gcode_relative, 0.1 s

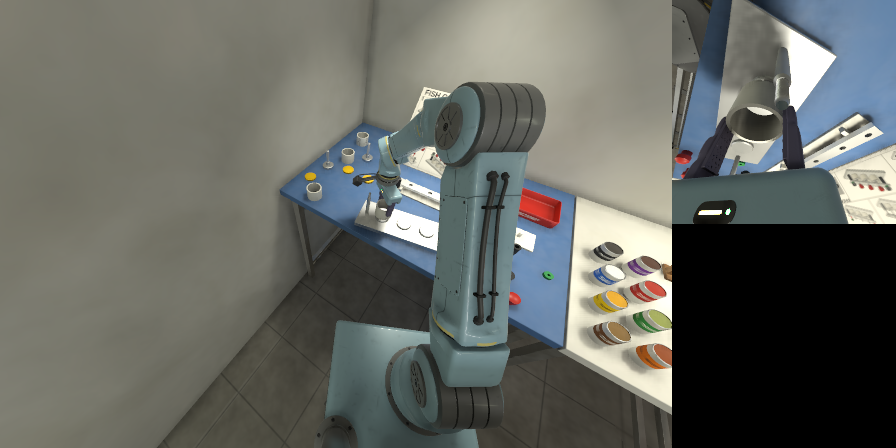R 564 108 84, 0 1 -100, 93 36 0, 57. Camera 14 194 637, 61 8 -79, 13 -99 0

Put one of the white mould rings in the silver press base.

G91 G1 X0.4 Y-0.2 Z-1.1 A0.0 B0.0 C0.0 S46.7
